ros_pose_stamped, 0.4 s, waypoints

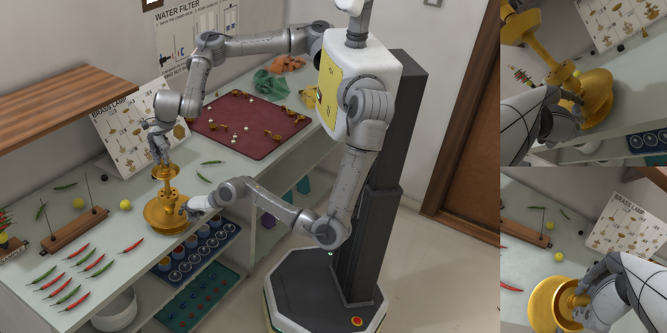R 669 28 275, -16 29 -94, 46 -83 -33, 20, tips 16 33 133, 26 66 135, 6 72 135, -11 46 60. L 572 85 41, 12 -6 -99, -90 41 -13, 0, tips 27 -85 102, 31 -119 131, 6 -43 70, -11 -41 64. Base. Camera 601 1301 1189, -14 -79 -60, -99 16 2
right_pose: {position: {x: 0.6688, y: 0.0276, z: 0.2754}, orientation: {x: -0.955, y: -0.248, z: 0.041, w: 0.161}}
right_gripper: {position: 0.0203}
right_thumb: {thumb_x: 0.0157, thumb_y: 0.0326, thumb_z: 0.1333}
right_index: {index_x: 0.0263, index_y: 0.0659, index_z: 0.1350}
right_middle: {middle_x: 0.0062, middle_y: 0.0723, middle_z: 0.1348}
right_ring: {ring_x: -0.0108, ring_y: 0.0462, ring_z: 0.0599}
left_pose: {position: {x: 0.5716, y: 0.0847, z: 0.0409}, orientation: {x: -0.542, y: 0.838, z: -0.058, w: 0.034}}
left_gripper: {position: 0.0000}
left_thumb: {thumb_x: 0.0272, thumb_y: -0.0852, thumb_z: 0.1018}
left_index: {index_x: 0.0310, index_y: -0.1189, index_z: 0.1307}
left_middle: {middle_x: 0.0056, middle_y: -0.0433, middle_z: 0.0702}
left_ring: {ring_x: -0.0106, ring_y: -0.0407, ring_z: 0.0638}
base: {forward: 0.0000, left: 0.0000, turn_left: 0.000}

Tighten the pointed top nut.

right_pose: {position: {x: 0.6692, y: 0.0274, z: 0.2754}, orientation: {x: -0.955, y: -0.246, z: 0.040, w: 0.162}}
right_gripper: {position: 0.0255}
right_thumb: {thumb_x: 0.0153, thumb_y: 0.0291, thumb_z: 0.1331}
right_index: {index_x: 0.0269, index_y: 0.0697, index_z: 0.1352}
right_middle: {middle_x: 0.0058, middle_y: 0.0763, middle_z: 0.1351}
right_ring: {ring_x: -0.0108, ring_y: 0.0463, ring_z: 0.0599}
left_pose: {position: {x: 0.5688, y: 0.0864, z: 0.0300}, orientation: {x: -0.544, y: 0.838, z: -0.036, w: 0.024}}
left_thumb: {thumb_x: 0.0269, thumb_y: -0.0847, thumb_z: 0.1027}
left_index: {index_x: 0.0288, index_y: -0.1022, index_z: 0.1350}
left_middle: {middle_x: 0.0063, middle_y: -0.0430, middle_z: 0.0688}
left_ring: {ring_x: -0.0106, ring_y: -0.0406, ring_z: 0.0645}
base: {forward: 0.0001, left: 0.0000, turn_left: 0.000}
